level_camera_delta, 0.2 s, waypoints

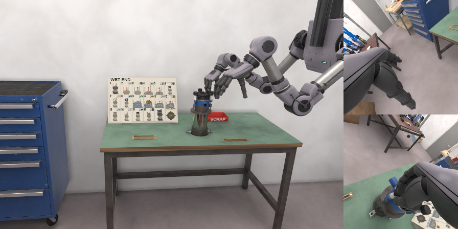R 268 365 1658, 0 100 2, -79 1 -61, 25, tips 15 27 124, 22 67 126, 5 67 125, -11 41 63, -27 38 57. L 245 241 1047, 0 100 0, 100 0 6, 96, tips 15 12 123, 26 -105 124, 5 -106 125, -16 -106 122, -40 -102 103. Base. Camera 653, 1 30 95, 100 -4 0

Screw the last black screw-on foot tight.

R499499500498454500495t500503500i500497500m500498500r500500503l501500503 L500500500t500500500i500500500 B500500500
